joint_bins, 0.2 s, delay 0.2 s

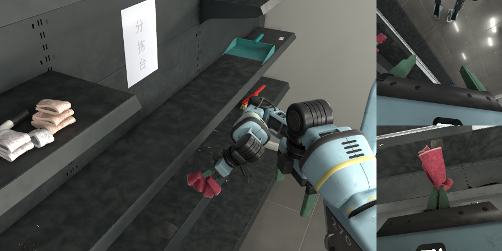R joints 110 77 -80 141 -123 105 -84, 406 -399 1110, 52 -43 -73, 64 77 0, 4. L joints 148 6 -77 82 -50 110 -93, 325 -21 1347, 0 0 -100, 0 100 0, 110. Torso joints 471. Camera 735 515 1949, -23 -80 -55, -96 27 1

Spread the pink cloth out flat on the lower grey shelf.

142 121 142 112 141 142 112 6 128 128 128 128 128 128 128 255 128
